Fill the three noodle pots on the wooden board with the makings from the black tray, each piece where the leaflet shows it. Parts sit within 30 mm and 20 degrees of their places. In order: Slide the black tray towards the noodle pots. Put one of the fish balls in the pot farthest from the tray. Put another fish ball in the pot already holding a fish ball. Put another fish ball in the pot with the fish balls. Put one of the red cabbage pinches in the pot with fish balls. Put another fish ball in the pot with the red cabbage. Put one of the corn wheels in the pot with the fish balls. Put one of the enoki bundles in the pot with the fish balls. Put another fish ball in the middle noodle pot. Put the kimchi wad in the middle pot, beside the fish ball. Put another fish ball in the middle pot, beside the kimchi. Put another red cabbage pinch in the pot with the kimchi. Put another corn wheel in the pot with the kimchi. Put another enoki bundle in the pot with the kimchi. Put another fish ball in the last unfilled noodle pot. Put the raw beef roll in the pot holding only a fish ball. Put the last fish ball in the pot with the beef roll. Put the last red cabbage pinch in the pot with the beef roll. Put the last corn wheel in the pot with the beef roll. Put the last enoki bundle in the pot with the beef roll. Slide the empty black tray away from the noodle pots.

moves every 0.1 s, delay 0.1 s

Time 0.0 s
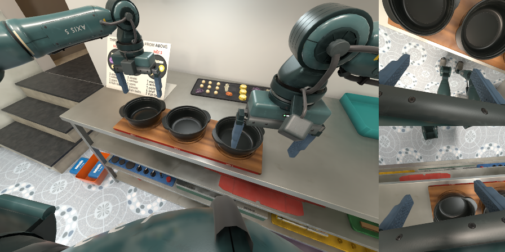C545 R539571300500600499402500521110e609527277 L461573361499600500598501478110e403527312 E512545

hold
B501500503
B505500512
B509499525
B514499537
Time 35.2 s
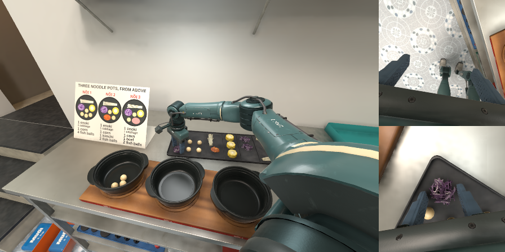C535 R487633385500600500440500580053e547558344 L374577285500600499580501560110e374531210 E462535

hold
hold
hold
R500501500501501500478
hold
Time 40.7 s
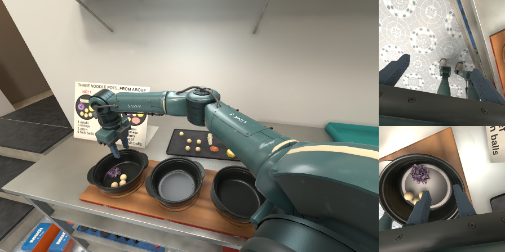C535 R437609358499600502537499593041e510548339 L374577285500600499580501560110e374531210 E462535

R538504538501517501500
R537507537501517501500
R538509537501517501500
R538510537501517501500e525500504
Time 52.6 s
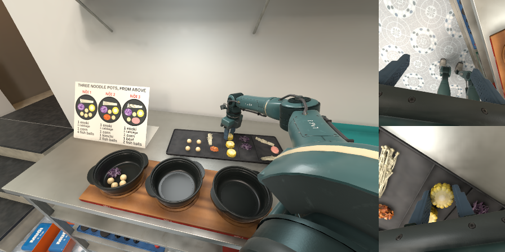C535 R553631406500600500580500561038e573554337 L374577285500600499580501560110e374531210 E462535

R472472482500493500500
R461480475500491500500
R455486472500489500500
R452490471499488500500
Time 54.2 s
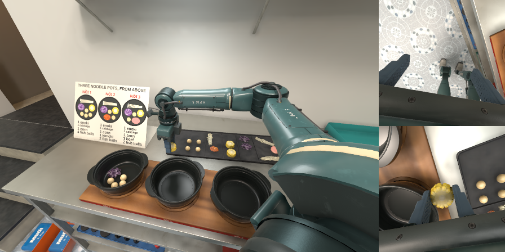C535 R478610362501600500523499597038e553548344 L374577285500600499580501560110e374531210 E462535

R452494470500488500500
R453497471500489500500
R453501471500489500500
R457510474500490501500
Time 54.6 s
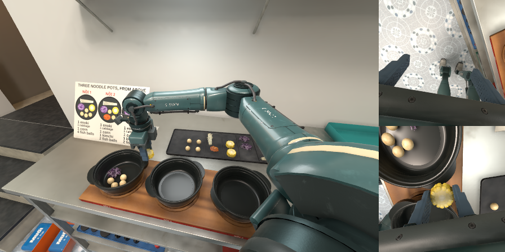C535 R458608350501600500505500600038e535547345 L374577285500600499580501560110e374531210 E462535

R464521478500492501500
R476530486500494500500
R488536494
R497534499
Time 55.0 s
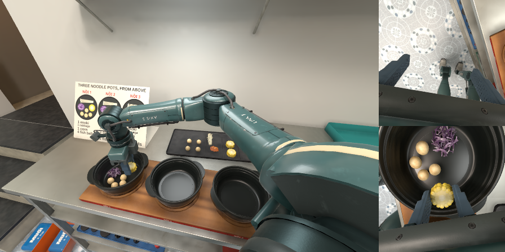C535 R445618341501600500494500600038e520551342 L374577285500600499580501560110e374531210 E462535

R501528501
R500518501
R500508500
hold
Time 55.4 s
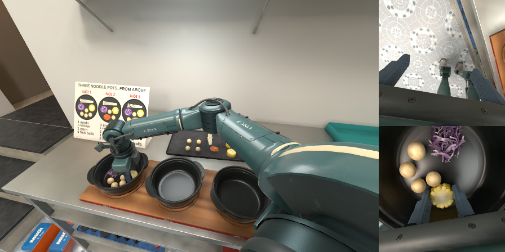C535 R444628341500600500494500600038e518557341 L374577285500600499580501560110e374531210 E462535

hold
hold
R500500500500500500510
R500500500500500500507
hold
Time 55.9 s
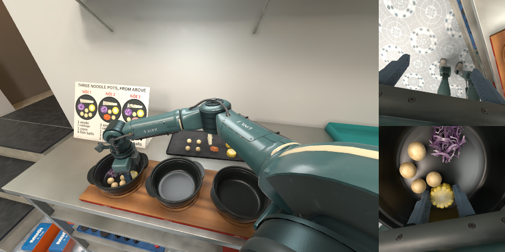C535 R444628341500600500494500600044e518557341 L374577285500600499580501560110e374531210 E462535

hold
R500491500
R501475500
R505463503500502500500
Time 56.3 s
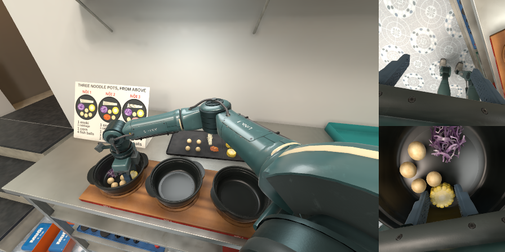C535 R445627341500600500494500600045e518557341 L374577285500600499580501560110e374531210 E462535

R512460509500506500500
R522467516500512500500e522481507
R533476524500518500500e533483508
R539486529499522500500e538491506
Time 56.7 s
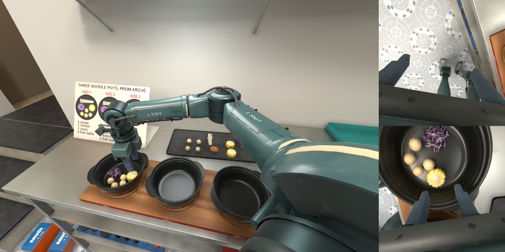C535 R450612345500600500504500600045e525549344 L374577285500600499580501560110e374531210 E462535

R542494531499525500500
R542499531500526500500
R543504531500527500500
R542506532500527500500
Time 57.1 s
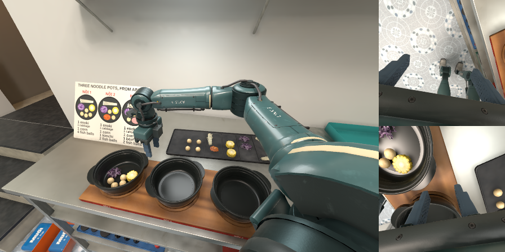C535 R467608358500600500538500592045e541547346 L374577285500600499580501560110e374531210 E462535

R542508532499528500500
R542509531499528500500
R542509531500528500500
R542509531500528500500
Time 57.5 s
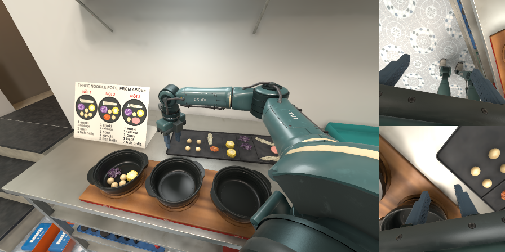C535 R485611371500600499572500569045e555548344 L374577285500600499580501560110e374531210 E462535

R543509532500528500500
R542509531500527500500
R541509531500526500500
R542509531500526500500e512499496
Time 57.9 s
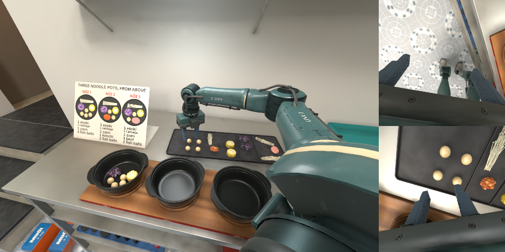C535 R503615384500600499594500534045e565549342 L374577285500600499580501560110e374531210 E462535

R542509532500525500500
R539508530501521500500
R534507525501517500500
R525505518500512500500
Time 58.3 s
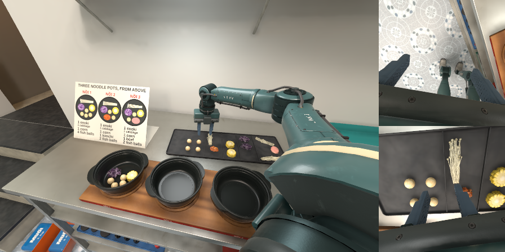C535 R521619397500600499600500499045e568550340 L374577285500600499580501560110e374531210 E462535

R512503509500506500500
hold
hold
hold
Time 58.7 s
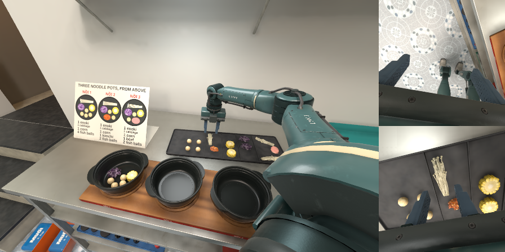C535 R528620402500600499599500487045e568551340 L374577285500600499580501560110e374531210 E462535

R501505499500499499480
R501512498
R501517499
R501518500501500500500
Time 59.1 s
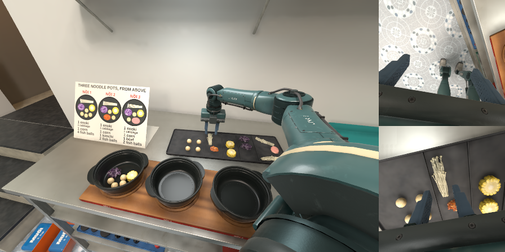C535 R528622401500600500599499488033e568552340 L374577285500600499580501560110e374531210 E462535

R500516500
R500514499
R500512500
R500511500
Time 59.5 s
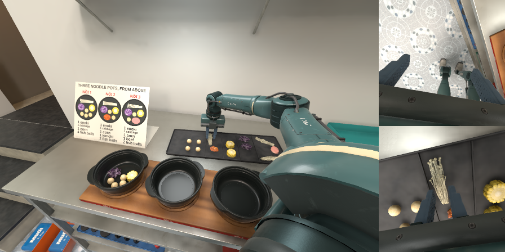C535 R528629401501600500599500488025e567554340 L374577285500600499580501560110e374531210 E462535

R499509500
R500507500
hold
hold
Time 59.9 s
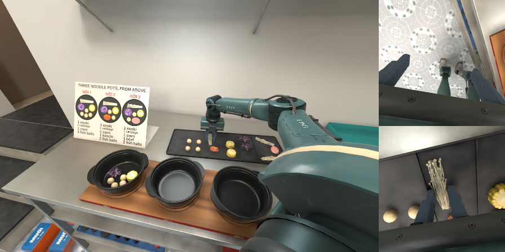C535 R528633401500600500599500488025e566556340 L374577285500600499580501560110e374531210 E462535

hold
R500500500500500500488
hold
hold
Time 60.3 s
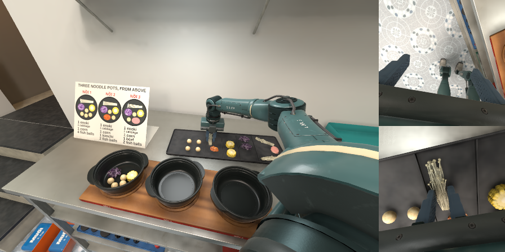C535 R528634401500600500599500488017e566556340 L374577285500600499580501560110e374531210 E462535

hold
R498492499
R496478498500498500500
R487469493500494500500
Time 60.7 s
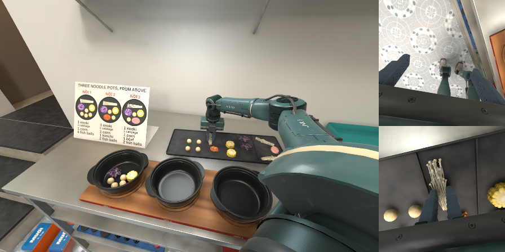C535 R528631401500600500599500489015e567555340 L374577285500600499580501560110e374531210 E462535

R474471485500488500500
R463478478500484500500
R459485476500482499500
R459489477500481499500e486494505
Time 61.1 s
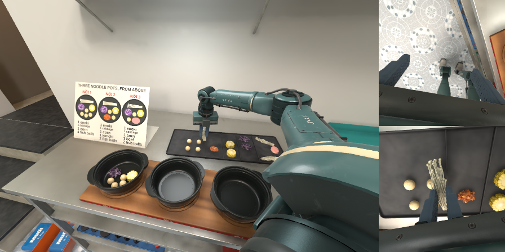C535 R516620394500600501600500507015e568551340 L374577285500600499580501560110e374531210 E462535

R460491477499481500500e483494506
R462492478499482500500
R463493478500482500500
R464493479500482500500
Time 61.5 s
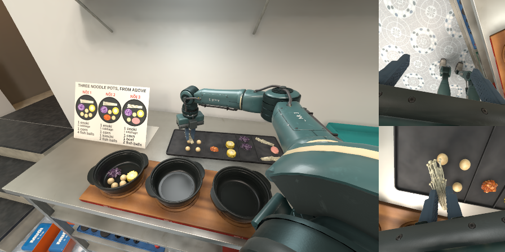C535 R499617385501600500594499534015e561550343 L374577285500600499580501560110e374531210 E462535

R464493480500481500500
R464493480500481500500
R465493480500482500500
R465493480500482500500
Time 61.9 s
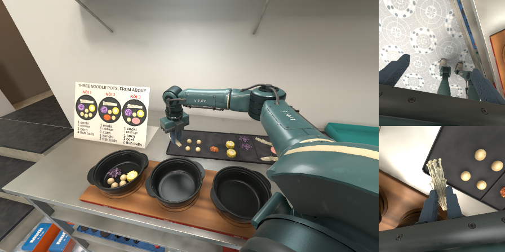C535 R484614376501600501581499559015e552549344 L374577285500600499580501560110e374531210 E462535

R464493480500482500500
R464493479500482500500
R463492478500481500500
R462493478500481500500
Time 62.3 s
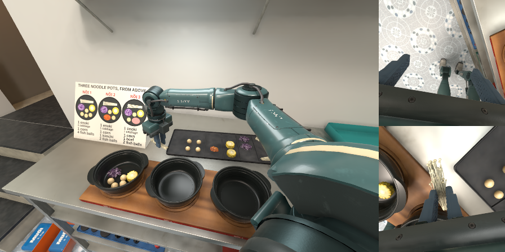C535 R468611367500600501562499578015e541549345 L374577285500600499580501560110e374531210 E462535

R461495478500482500500
R460498477500482500500e465495495
R457502476500482500500e461498492
R461510478500484500500
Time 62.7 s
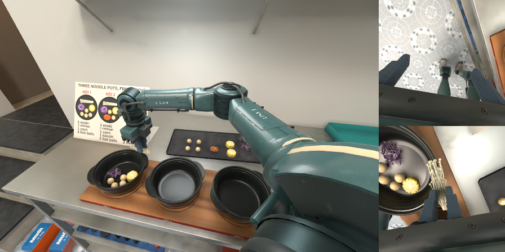C535 R451609358500600500538499592015e527547344 L374577285500600499580501560110e374531210 E462535

R469522482500487501500
R481531489501492501500
R491535495
R498531500500499500500
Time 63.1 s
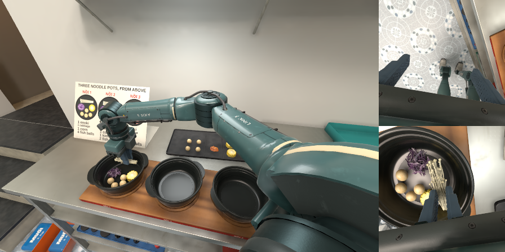C535 R440619351500600501523499597015e514551341 L374577285500600499580501560110e374531210 E462535

R500526501
R500517500
hold
hold
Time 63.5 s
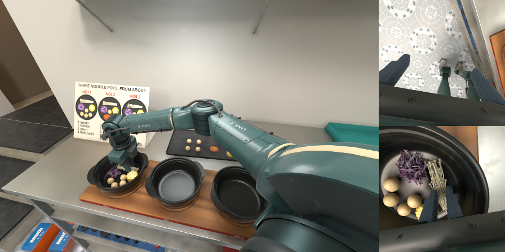C535 R440628351500600500522500597015e512557339 L374577285500600499580501560110e374531210 E462535

hold
R500500500500500500509
hold
hold
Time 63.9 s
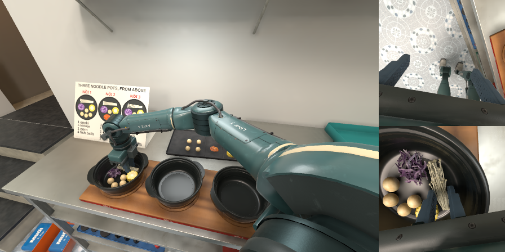C535 R440628351500600500523500597024e512557339 L374577285500600499580501560110e374531210 E462535

hold
R500491500
R500476500
R504463503500501500500
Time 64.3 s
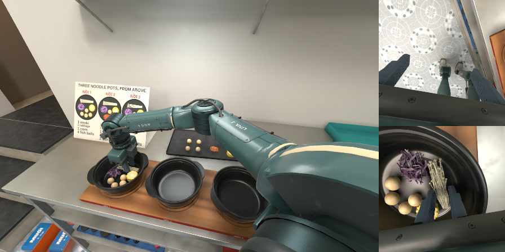C535 R440626351500600500523500597024e512557339 L374577285500600499580501560110e374531210 E462535

R510459508500503500500
R521465515500506500500
R531476523500509500500
R538487528499512500500
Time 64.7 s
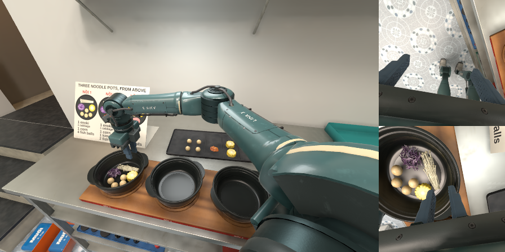C535 R446610356500600501528499596024e518549342 L374577285500600499580501560110e374531210 E462535

R540495531499513500500
R541502532500513500500
R541507532500514500500
R541509531500514500500
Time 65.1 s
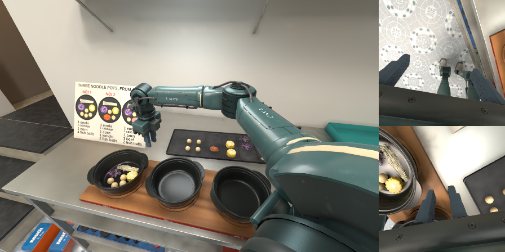C535 R463609369500600501546500589024e533548345 L374577285500600499580501560110e374531210 E462535

R541510532500514500500
R540511531500514500500
R541512532500514500500
R541511532500514500500
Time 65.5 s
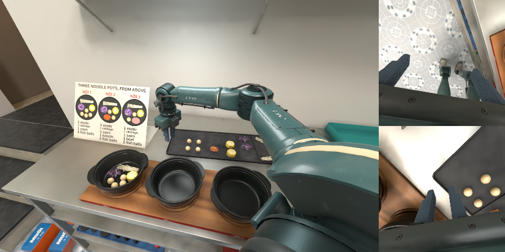C535 R481613382500600501564500577024e545549345 L374577285500600499580501560110e374531210 E462535

R541511532500513500500
R538510529500511500500
R534509526500509500500
R523506518500506500500
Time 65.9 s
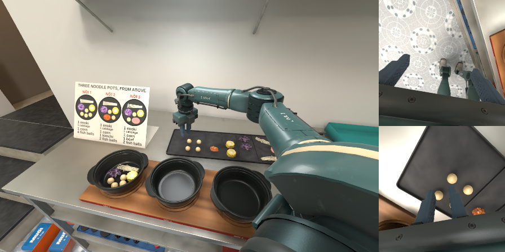C535 R497618395500600500577500564024e552551344 L374577285500600499580501560110e374531210 E462535

R511503509
R502500502501501499500
hold
hold
